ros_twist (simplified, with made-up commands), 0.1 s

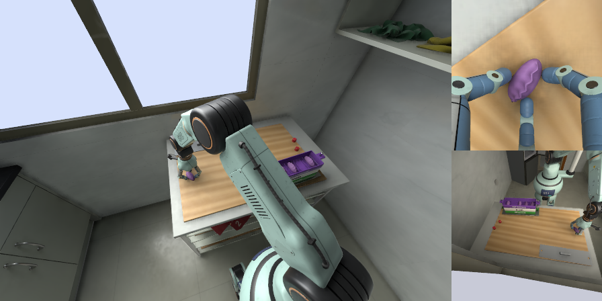R 520 219 849, -1 2 -100, 44 -90 -2, 42, tips 0 -29 146, 25 14 146, -25 14 147. Base. Camera 44 185 1552, 62 -21 -76, -32 -95 0

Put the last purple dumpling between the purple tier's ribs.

twist: {linear: {x: 0.000, y: 0.000, z: 0.000}, angular: {x: 0.00, y: 0.00, z: 0.00}}
gripper: {position: 0.032}
thumb: {thumb_x: 0.000, thumb_y: 0.000, thumb_z: 0.000}
index: {index_x: 0.000, index_y: 0.000, index_z: 0.000}
middle: {middle_x: 0.000, middle_y: 0.000, middle_z: 0.000}
cmd_vel: {linear: {x: 0.000, y: 0.000}, angular: {z: 0.00}}
